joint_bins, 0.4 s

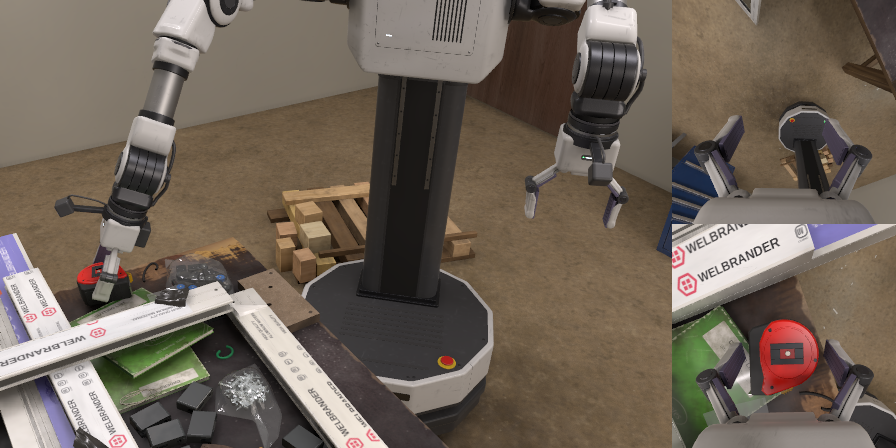R joints 100 17 63 133 25 -91, 691 -481 26, 23 -34 -91, -90 -44 -6, 96. L joints 125 0 68 0 -57 0, 680 247 255, 0 0 -100, 0 -100 0, 96. Torso joints 665. Camera 1584 48 762, -84 -12 -53, -17 98 5

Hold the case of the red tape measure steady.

128 128 128 127 129 128 154 128 128 128 128 128 128 255 128
